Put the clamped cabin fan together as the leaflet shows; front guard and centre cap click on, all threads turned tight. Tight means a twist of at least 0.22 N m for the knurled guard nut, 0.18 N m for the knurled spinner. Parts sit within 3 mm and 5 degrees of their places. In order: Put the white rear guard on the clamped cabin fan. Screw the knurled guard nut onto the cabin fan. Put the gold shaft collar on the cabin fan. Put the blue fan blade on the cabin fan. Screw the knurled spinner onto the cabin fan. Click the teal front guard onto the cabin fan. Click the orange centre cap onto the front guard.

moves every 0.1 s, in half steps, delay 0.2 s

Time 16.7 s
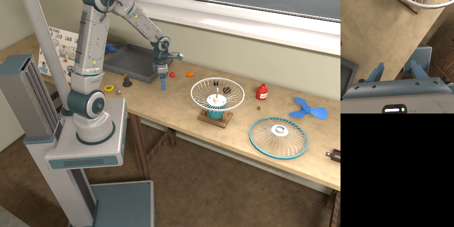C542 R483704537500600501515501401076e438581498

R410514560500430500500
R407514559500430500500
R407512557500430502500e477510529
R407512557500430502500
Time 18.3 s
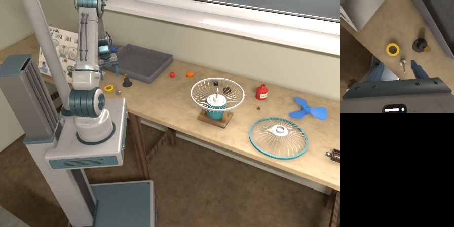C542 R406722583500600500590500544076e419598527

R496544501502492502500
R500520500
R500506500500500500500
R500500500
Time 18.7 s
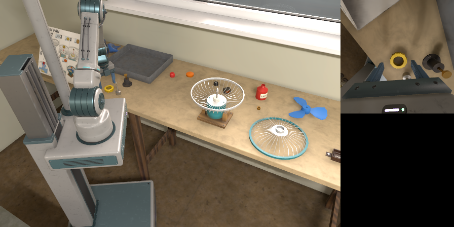C542 R401736585500600500581500559076e417607536

hold
hold
R502502500
R502506500
R504508499
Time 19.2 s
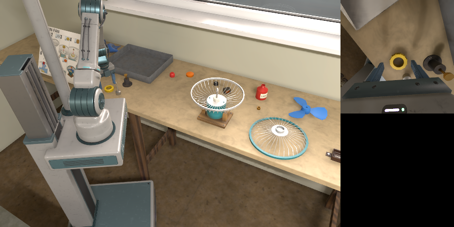C542 R401737585500600500581500559076e417608536

R504510499
R504510499
R502510500
R502510500
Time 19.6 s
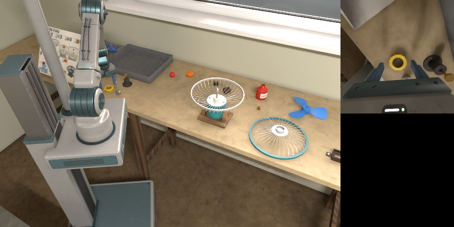C542 R402739585500600500581500559076e418609537

R502510500
R502510500
R500510500
R500510500
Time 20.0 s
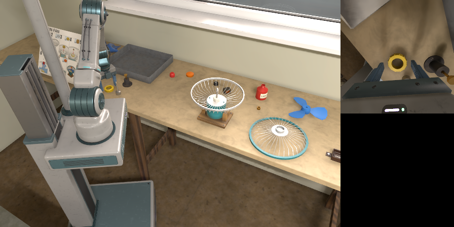C542 R402741585500600500581500559076e418610538

hold
hold
R500500498
R500500498500500500460
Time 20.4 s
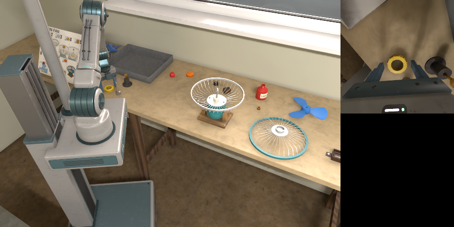C542 R402743586500600500581500559076e417612539

R500500500500500500460
R500500500500500500460
R500500500500500500490
R500500500500500500490
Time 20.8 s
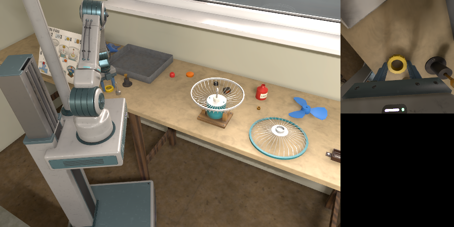C542 R402743585500600500581500559053e417612539

R500500500500500500490
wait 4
R502470498
R502436498
R502402498500498500500
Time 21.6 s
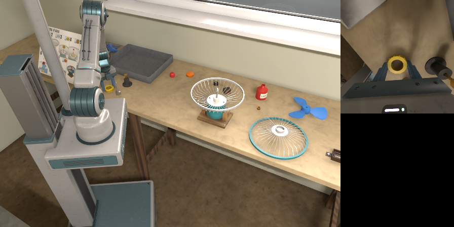C542 R402741585500600500581501559053e418611538

R502390498500494500500e505434442
R505382495500494500500
R508382490500494500500
R511382486500494500500
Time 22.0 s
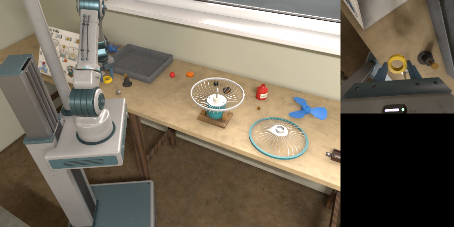C542 R403720585500600500579500561053e419598527

R515384483498494500500
R520386478498494500500
R525388473500494500500
R532392463500492500500
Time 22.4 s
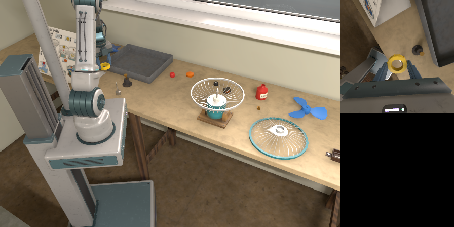C542 R405697581500600500577500564053e421586512

R536396454500492500500
R545406447498492500500
R551416437498492500500
R560430429498492500500
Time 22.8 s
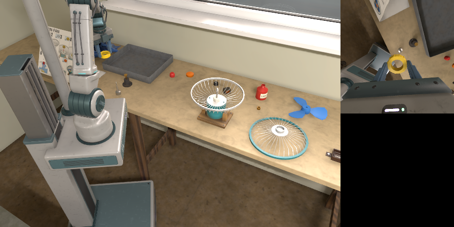C542 R411678574500600501574500568053e422579499

R566440422500492498500
R570446419500492498500
R570448419500492500500
R572450421498492500500
